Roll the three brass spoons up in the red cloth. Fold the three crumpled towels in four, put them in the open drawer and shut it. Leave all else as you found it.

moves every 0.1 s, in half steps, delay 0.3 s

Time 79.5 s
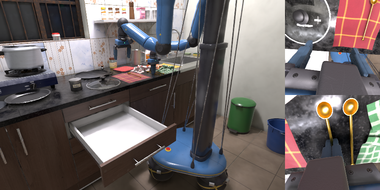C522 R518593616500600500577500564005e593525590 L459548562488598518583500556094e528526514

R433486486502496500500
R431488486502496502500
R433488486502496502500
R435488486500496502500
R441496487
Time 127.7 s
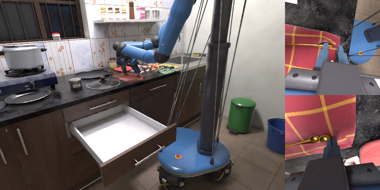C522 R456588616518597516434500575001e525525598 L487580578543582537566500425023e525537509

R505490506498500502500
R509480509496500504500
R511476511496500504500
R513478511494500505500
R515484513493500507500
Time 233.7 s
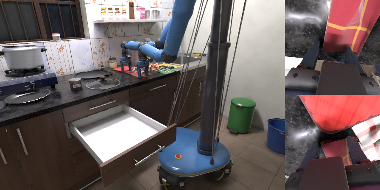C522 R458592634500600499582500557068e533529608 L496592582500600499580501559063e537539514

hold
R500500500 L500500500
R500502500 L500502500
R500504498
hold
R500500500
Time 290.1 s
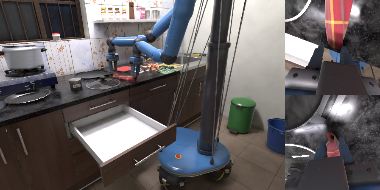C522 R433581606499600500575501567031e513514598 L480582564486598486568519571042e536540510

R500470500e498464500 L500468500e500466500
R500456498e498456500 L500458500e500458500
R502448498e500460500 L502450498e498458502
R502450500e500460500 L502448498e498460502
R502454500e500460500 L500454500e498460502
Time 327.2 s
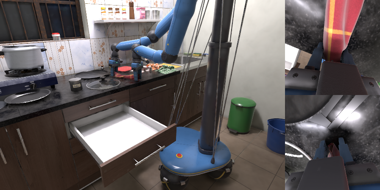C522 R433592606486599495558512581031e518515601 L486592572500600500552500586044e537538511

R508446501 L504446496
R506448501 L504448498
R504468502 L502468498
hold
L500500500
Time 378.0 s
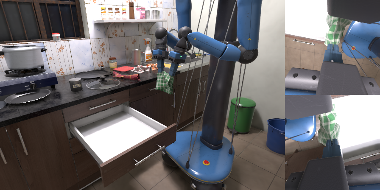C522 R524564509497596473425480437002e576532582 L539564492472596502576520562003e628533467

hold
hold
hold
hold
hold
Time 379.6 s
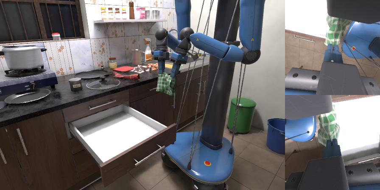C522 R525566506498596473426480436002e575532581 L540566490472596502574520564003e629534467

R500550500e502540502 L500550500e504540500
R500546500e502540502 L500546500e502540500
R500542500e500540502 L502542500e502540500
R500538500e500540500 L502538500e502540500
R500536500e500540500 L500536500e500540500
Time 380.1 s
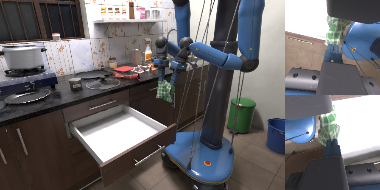C522 R525579506498596473426480436002e575545581 L539580490472596502574520564003e629546467

R500538500e500540500 L500538500e500540500
R500538500e500540500 L500538500e498540500
R500538500e500540500 L500540500e500540500
R500540500e500540500 L500540500e500540500
R500538500e500540500 L500538500e500540500
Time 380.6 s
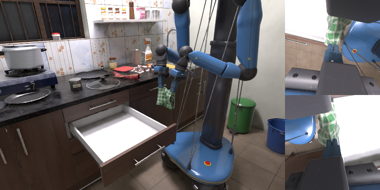C522 R525589506498596473426480436002e575554581 L540590490472596502574520564003e629555467

R502538500e500540500 L500538500e500540500
R500538500e500540500 L500538500e500540500
R500542502e500540500 L500540500e500540500
R500538500e500540500 L500538500e500540500
R500538500e500540500 L500540500e500540500
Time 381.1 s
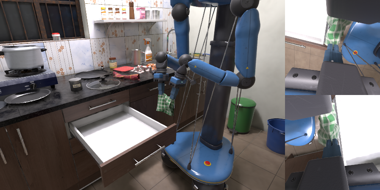C522 R525601506498596473426480436002e575565581 L540601490472596502574520564003e629566467

R500540500e500540500 L500540500e500540500
R500538500e500540500 L500538500e500540500
R500534500e498540498 L500534500e498540500
R500528500e498540496 L500526500e496540500
R500518500e498530498 L500516500e496528500
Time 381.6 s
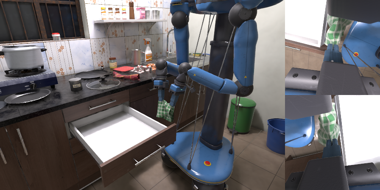C522 R525612506498596473426480436002e575576581 L540612490472596502574520564003e629578467

L500508500
hold
hold
hold
hold
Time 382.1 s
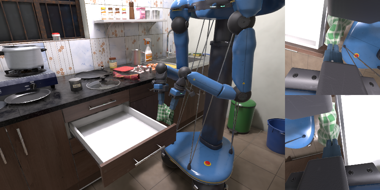C522 R525617506498596473426480436002e575585581 L539617490472596502574520564003e629586467

R491512507502500498500 L491512507502500498500
R481524514 L479522512504500498500
R477528516502502496500 L475526514504500498500
R477528516504502496500 L475526514504500496500
R477526514 L475526514
R479524512502500498500 L475524510504502498500
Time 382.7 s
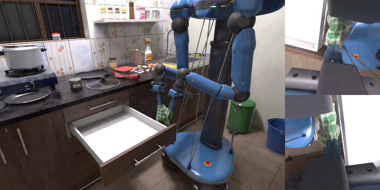C522 R523620507499596473426481436002e575585580 L537620491473596503575519564003e626586468

R476518496504500496500 L476518496504502496500
R470510481506500495500 L470510481504500496500
R468506475506500495500 L470508475504500496500
R470508475504500496500 L470506473504500496500
R470508475504500496500 L470506475506500495500
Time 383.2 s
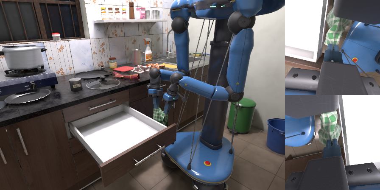C522 R516626510502597476425486436002e574585575 L530626493477597506576514564003e619587470

R470506475504500496500 L470506475504500496500
R470504473504500496500 L470506475504500496500
R470506473504500496500 L470506473504500496500
R472508476506500495500 L474508476504498496500
R476510480506500495500 L476510478504498496500
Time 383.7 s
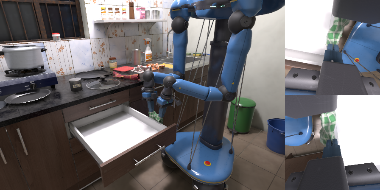C522 R507629503507598480424492435002e563587566 L521628486481598510576508564003e610587471

R478510480504500496500 L476510480504500496500
R476510480504500496500 L476510480504500496500
R476510480504500496500 L478510480504500496500
R476510480504500496500 L476510480504500496500
R476508480504500496500 L476510480504500496500
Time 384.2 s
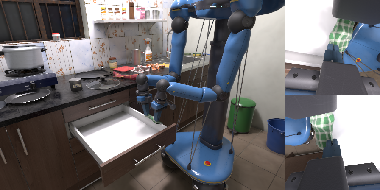C522 R500631496511598484424498435002e553586557 L514631480486598514576502565003e601586471

R476510480503500494500 L478510480503500494500
R478516480505500494500 L476514480505500494500
R476520480507500491500 L476520480507500491500
R476522480509500491500 L476524480509500489500
R476522480509500491500 L476524478509500491500
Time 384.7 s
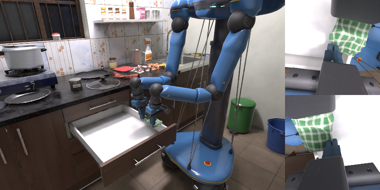C522 R493634491517598488424505435002e544584549 L507634474491598518576495565003e592584469

R476522480507500491500 L478522480507500491500
R476522480507500491500 L478522480507500491500
R478524482509500491500 L478524482507500491500
R481526484509500491500 L481526484507500489500
R483526483507500491500 L483526485509500489500
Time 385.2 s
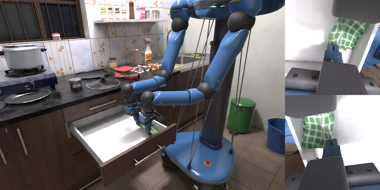C522 R486641485525597496425517436002e532578539 L501640468500597526575483563003e580580465

R483522485507500491500 L483522485507500491500
R489512493 L491512491504500496500
R498502498
hold
hold
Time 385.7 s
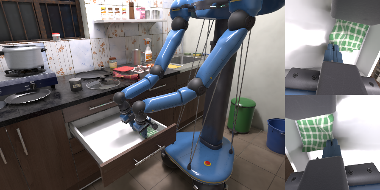C522 R481648480534594503427529438002e518567527 L495648464509594533573471562003e565571460

L500500500
hold
hold
R502500500
hold
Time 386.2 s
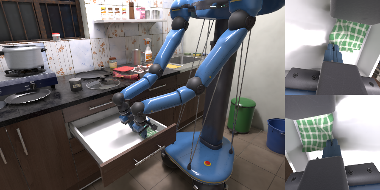C522 R481648480534594504427529438002e517566527 L495648463509594534573470561003e565571460

hold
hold
R496504496 L496504496
R491508493500502498500 L491508493
R489508491 L491508491500498500500
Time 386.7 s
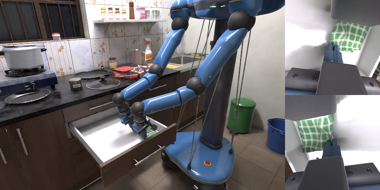C522 R481648480535594504427529438002e518566527 L495648463509594534573471561003e564571460

R489506493 L491508491
R494502497
hold
R500500500
hold
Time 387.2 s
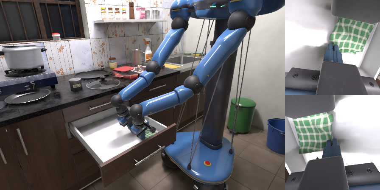C522 R478650478536593503427530438002e512560523 L493650461509594534573470562003e561568458

L500500500
hold
R500498500500500500517 L500500500500500500516
L500498500
hold
hold
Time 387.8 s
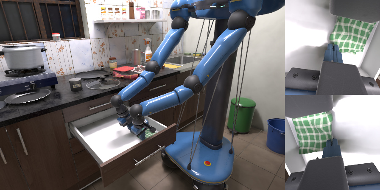C522 R478650478535593503427530438002e512560522 L493650461509594534573470562003e561568458

hold
hold
hold
R500498500 L500498500
R500494500 L500494500
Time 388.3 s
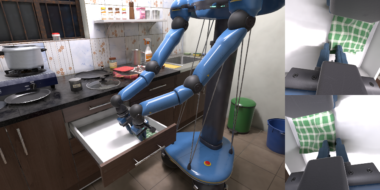C522 R478650478535593503427530438019e512560522 L493650461509594534573470562019e561568458

R498484500 L498484498
R494476501 L497476494
R492472499 L497472494
R494470499 L499470494
R494462501495500506500 L502462496495500506500
R496454504489500513500 L504454500489500513500
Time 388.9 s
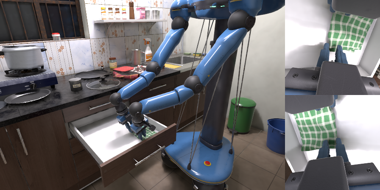C522 R477645478535594503427530438019e513562524 L492645460509594534573471562019e562569458

R501450508487500515500 L504450502487502515500
R499440508484500519500 L506440499483502517500
R497430508482500522500 L506432499482500520500
R499450506487500515500 L506450501487500515500
R500482504 L502480502495500506500
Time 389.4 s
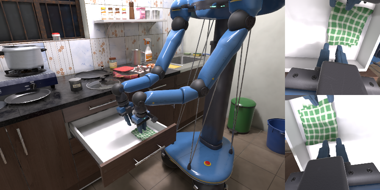C522 R476632479523597494424514436019e524573534 L493632460498597524576486564019e572576462

hold
R498500498
hold
hold
L502498500
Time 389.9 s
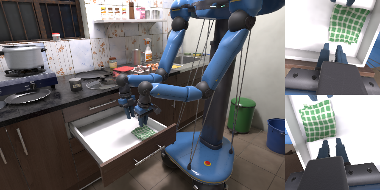C522 R476626480517598488424505436019e528576537 L494626460491598518576495565019e577578464

R502498502 L502498498
hold
hold
R500498500
R500494500 L502496500
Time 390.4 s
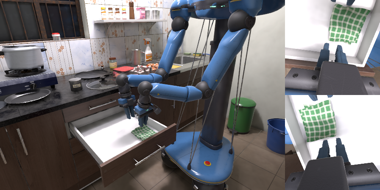C522 R476625480517598488424505436019e528576537 L494625459491598518576495565019e577578464

R500488500e500490500 L502488500e500490500
R500480500e500478500 L500478500e500478500
R500470500e500468500 L500470500e500468500
R500462500e500462500 L500462500e500462500
R500454500e500460500 L500454500e498458500
R502448500e500460500 L500448500e498458500
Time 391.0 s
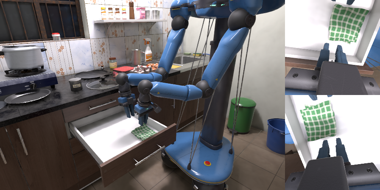C522 R476623480517598488424505436019e528574537 L494623459491598518576495565019e577576464

R502452500e500460500 L500454500e500460500
R500460500e500460500 L500460500e500460500
R500460500e500460500 L502458500e500460500
R500460500e500460500 L502460500e500460500
R500460500e500460500 L500462502e500460500
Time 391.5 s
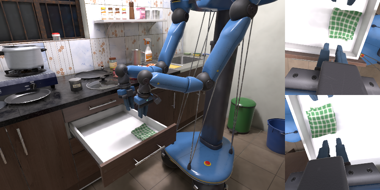C522 R476610480517598488424505436019e528563537 L494610459491598518576495565019e577565464

R500458500e500460500 L500458502e500460500
R500460500e500460500 L500460500e500460500
R500462500e502460500 L500464500e500460500
R500460500e502460500 L500460500e500460500
R500458500e500460500 L500456500e500460500
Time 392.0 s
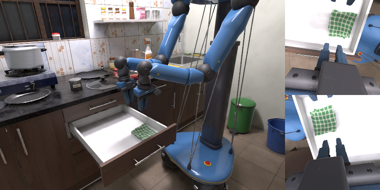C522 R476598480517598488424505436019e528549537 L494598460491598518576495565019e577552464

R500460500e500460500 L500458500e500460500
R500460500e502460500 L500460500e500460500
R500458502e502460500 L502460500e500460500
R500458502e502460500 L502460500e500460500
R502462500e502460500 L500460500e500460500
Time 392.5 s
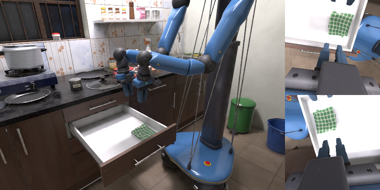C522 R476588480517598488424505436019e528540537 L494588459491598518576495565019e577543464

R502462500e502460500 L500462500e500460500
R500462500e500460500 L500462500e500460500
R500460500e500460500 L500460500e500460500
R500458500e500460500 L500458500e500460500
R500460500e500460500 L500460500e500460500
